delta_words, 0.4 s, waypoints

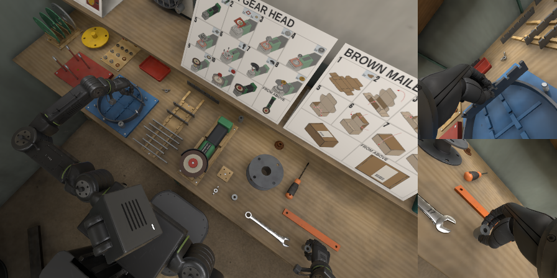R 403 960 -106, 0 100 0, 50 0 87, 17, tips 13 24 104, 21 54 105, 5 53 105, -8 36 47, -18 35 42. L -363 927 570, 6 100 6, -64 8 -76, 0, tips 13 -34 104, 19 -45 105, 6 -45 105, -8 -36 47, -19 -35 43. Base. Camera 1013, 2 94 34, 100 -2 0

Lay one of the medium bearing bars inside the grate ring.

R right 0 tipaway 0 close 15t501521493i498491497m500489495r500500500l500500500 L left 32 down 2 away 14 ccw 5 tipleft 1 open 1t506465476i496519489m497521486r500501500l500500500 B500500500
